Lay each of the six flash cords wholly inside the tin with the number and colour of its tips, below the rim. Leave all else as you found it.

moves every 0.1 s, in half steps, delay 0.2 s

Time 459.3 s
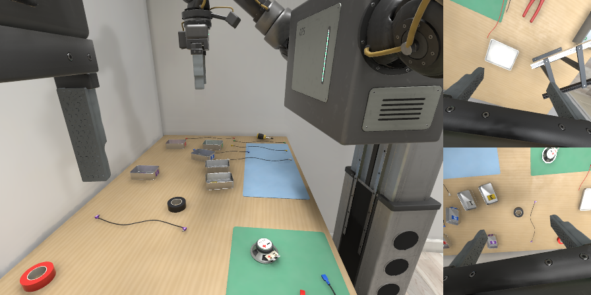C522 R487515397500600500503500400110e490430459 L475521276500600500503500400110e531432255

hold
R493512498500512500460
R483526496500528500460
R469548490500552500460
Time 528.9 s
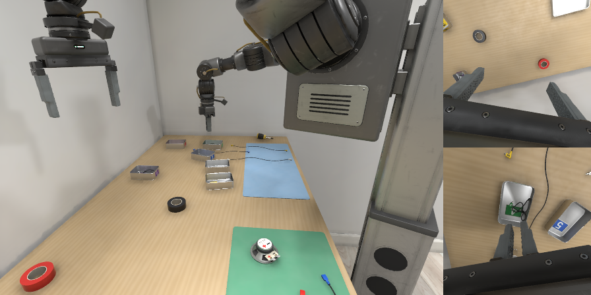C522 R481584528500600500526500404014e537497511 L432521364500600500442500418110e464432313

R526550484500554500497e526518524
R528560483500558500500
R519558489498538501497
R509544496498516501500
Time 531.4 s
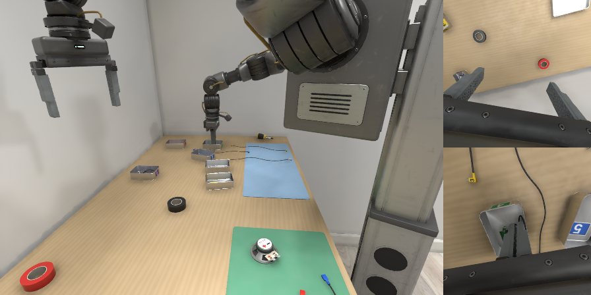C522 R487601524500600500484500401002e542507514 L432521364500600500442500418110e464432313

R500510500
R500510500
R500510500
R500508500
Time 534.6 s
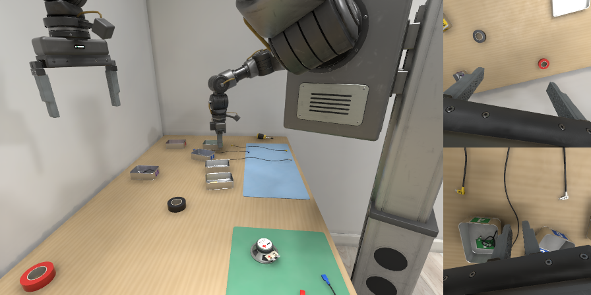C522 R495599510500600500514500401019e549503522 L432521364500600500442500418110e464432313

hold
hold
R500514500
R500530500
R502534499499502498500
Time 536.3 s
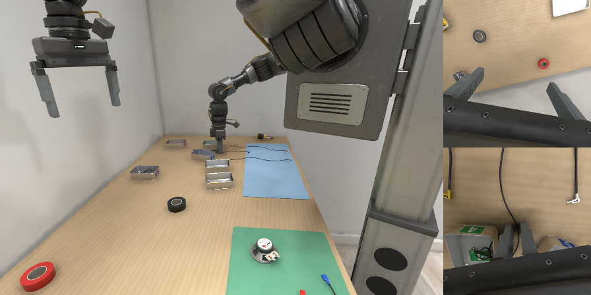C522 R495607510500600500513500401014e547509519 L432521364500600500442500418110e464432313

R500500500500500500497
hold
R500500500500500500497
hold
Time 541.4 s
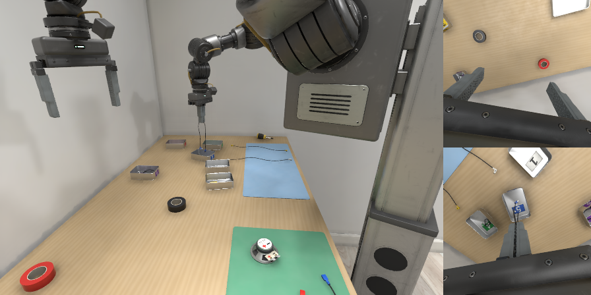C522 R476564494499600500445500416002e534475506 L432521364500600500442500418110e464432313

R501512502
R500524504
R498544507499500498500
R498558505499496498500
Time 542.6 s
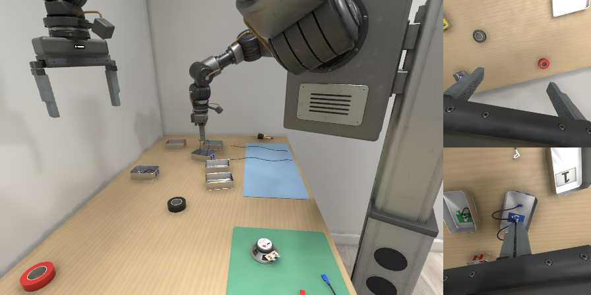C522 R476586495500600499506499400002e530486503 L432521364500600500442500418110e464432313

R501516502501388502500e501514502
R501514502500390500500e497510497
R502514499500388500500e499512498
R499514498500388500500e497512497
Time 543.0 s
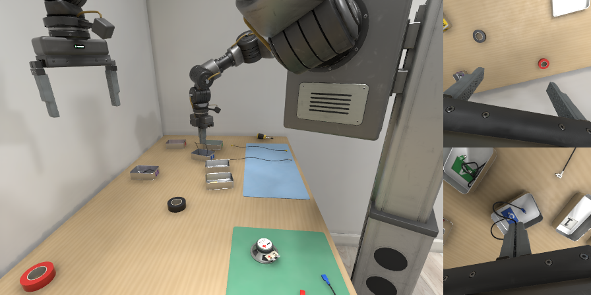C522 R476589495500600500578500438002e530488502 L432521364500600500442500418110e464432313

R500516500500390500500e499512498 Le500500500
R500512500501390502500e503512501
R500514500501390502500e498514501
R502518499500388500500e497516497
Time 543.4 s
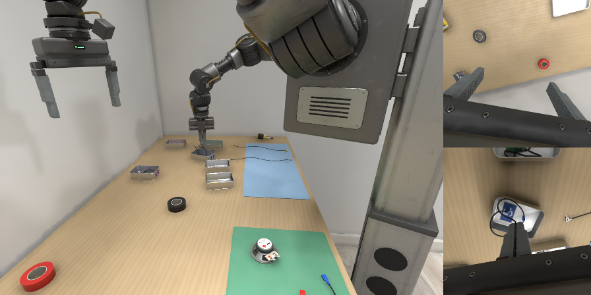C522 R476592495501600500600499506002e529491501 L432522363500600500442500418110e465433313

R500514500500388500500e499512496
R500514500500388500500e499512496
R500516500500388500500e500512496
R500516500500390500500e501514497
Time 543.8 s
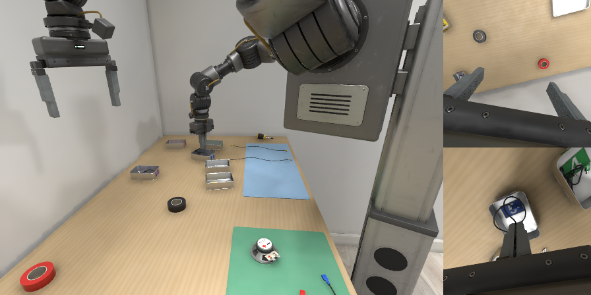C522 R476596495500600500554500584002e529494501 L432521364500600500442500418110e464432313

R500514500498388501500e502512499 Le498498501
R500512500498390501500e503510497
R501514502501390502500e502514499
R502516499501390502500e503514501
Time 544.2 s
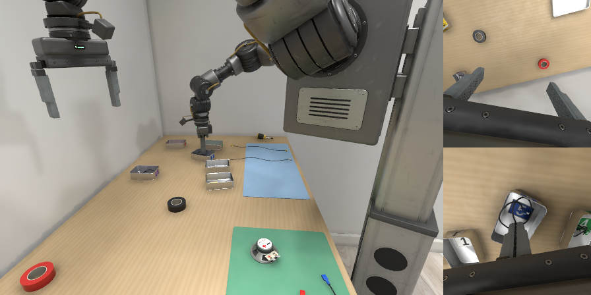C522 R476599495501600499473501596002e529496500 L432521363500600500442500418110e465433313

R500508500500390500500e501506497
R500506500500390500500e495496493
R500504500500398500500
R500502500500412500500
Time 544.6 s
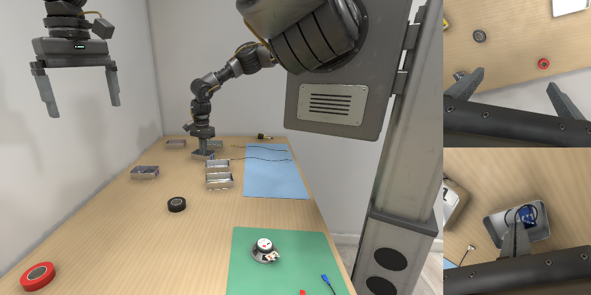C522 R476602495500600500411500545002e529499500 L432521364500600500442500418110e464432313

R502500499500442500500
R500500500500472500500
R500500500500490500500
hold
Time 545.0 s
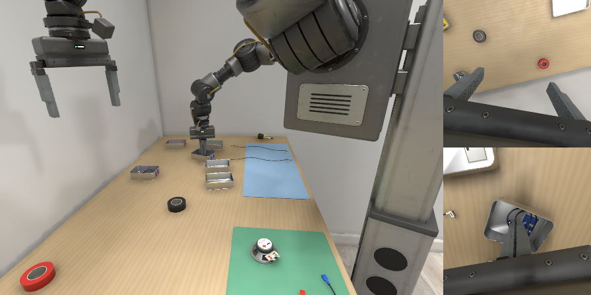C522 R476602495500600500401500483002e527496498 L432521363500600500442500418110e464432313

hold
hold
hold
R501500502
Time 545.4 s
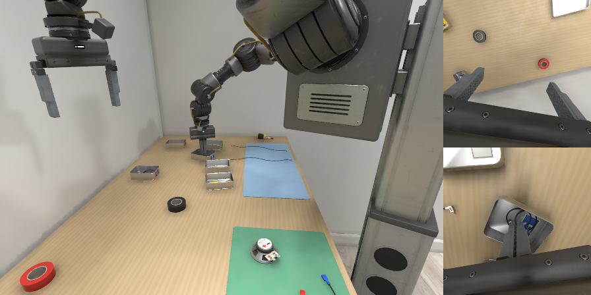C522 R476602495500600500402500479002e527495498 L432521364500600500442500418110e464432313

R501504502
R500508500
R500510500
R500512500
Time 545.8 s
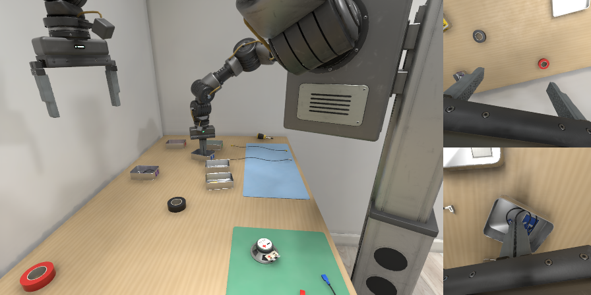C522 R476603495500600500402500479002e527496498 L432521364500600500442500418110e464432313

R500500500
R500494500
hold
hold
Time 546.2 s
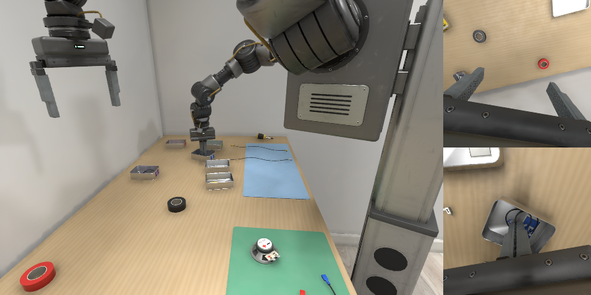C522 R476604495501600500402500479002e527497497 L432521363500600500442500418110e464432313

hold
hold
R500500500499518503512
R500500500499540503500
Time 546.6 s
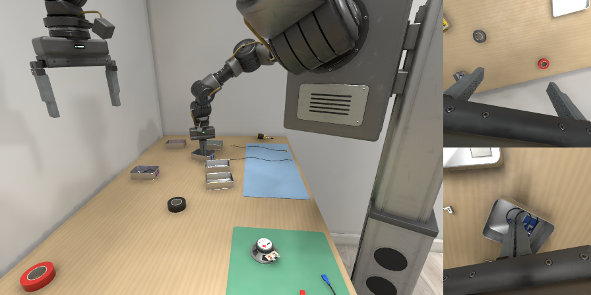C522 R476603495500600500402500479002e527496497 L432521364500600500442500418110e464432313

R501500502500558500500
R501500502499564498500
R502500499499542498500
R500500500500514500500
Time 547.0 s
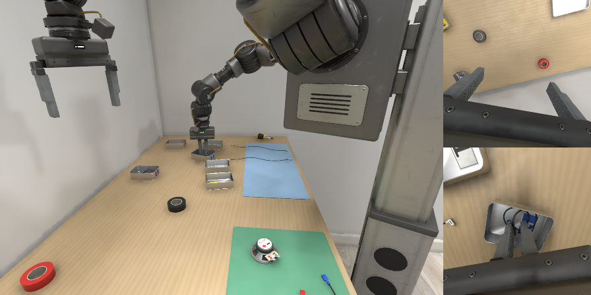C522 R476603495499600500400499505014e528498499 L432521364500600500442500418110e464432313

hold
hold
hold
R500486500500514500500
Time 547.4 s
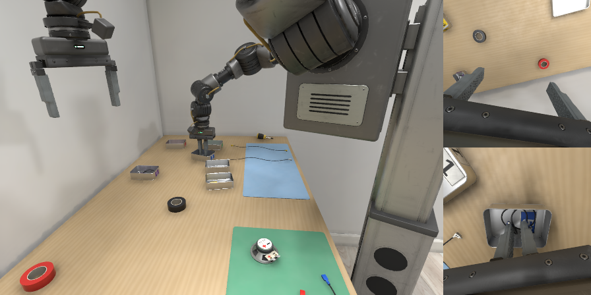C522 R476603495500600499403500524014e528499499 L432521364500600500442500418110e464432313

R502470499502534499500
R504452500502560499500
R509440501500582500500
R516440503500600500500
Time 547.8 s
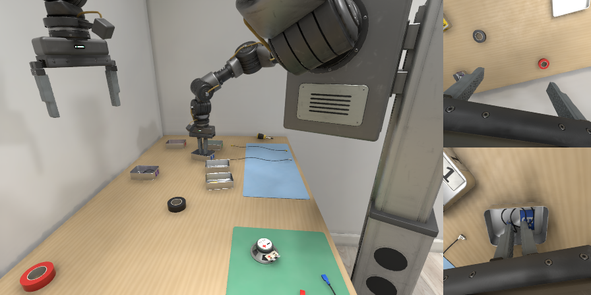C522 R476600495500600500406500535014e529498500 L432521364500600500442500418110e464432313

R520448503500604500500
R520458503500592500500
R516468503498574501500e515488524
R508482499497542499500e505488509
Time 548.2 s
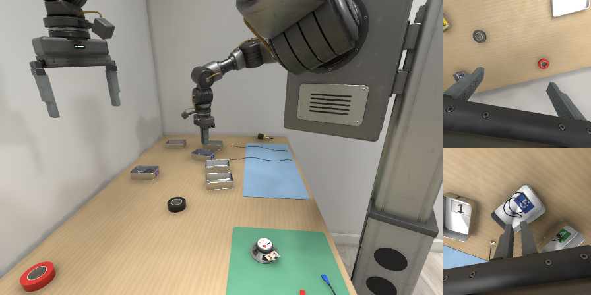C522 R479588495500600501450499587014e533493507 L432521364500600500442500418110e464432313

hold
hold
hold
R515502499502504499506
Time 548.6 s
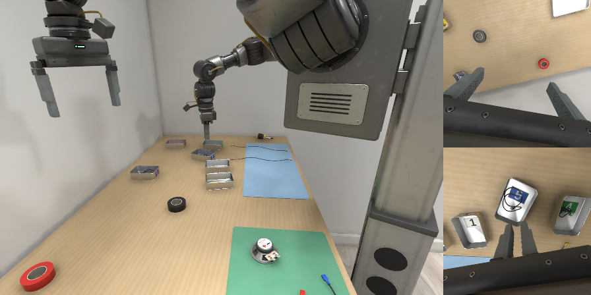C522 R481584496500600500483500599014e536491510 L432521364500600500442500418110e464432313

R533504496502510499500
R559508493500520500500e536492538
R584514490500528500500e549496550
R598516489500534500500e559508555
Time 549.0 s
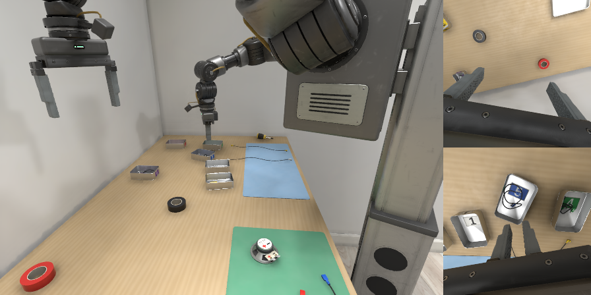C522 R484584495500600501487499599020e537491512 L432521363500600500442500418110e464432313

R608516487500536500500e565514555
R610514487498538501500
R610518485498538501500
R611520484499538498500
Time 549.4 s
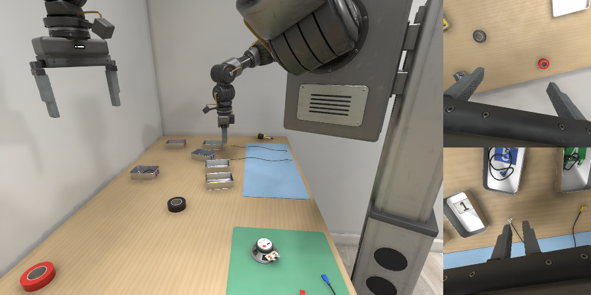C522 R504587493500600501511499599020e549492524 L432521364500600500442500418110e464432313

R608518485499536498500
R596524488499532498500
R577532490499528498500
R551538494500518500500
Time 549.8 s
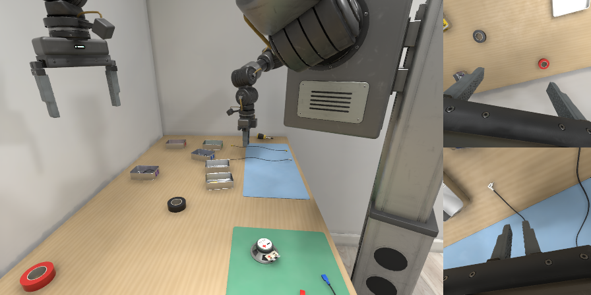C522 R528591490500600501538500592020e563498532 L432521364500600500442500418110e464432313

R525534497500508500500e510520503
R510520498e500510500
hold
hold
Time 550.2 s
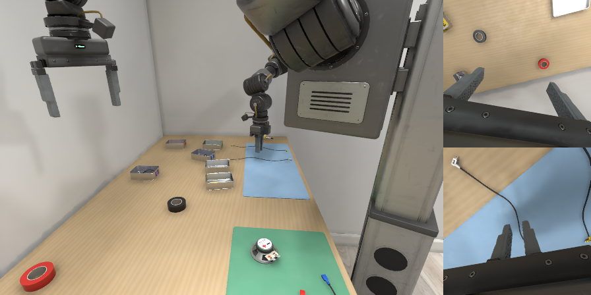C522 R540598488500600501551500586020e569504535 L433521364500600500442500418110e464432313

hold
R500516500500504500500
R498532501
R500532500500504500500
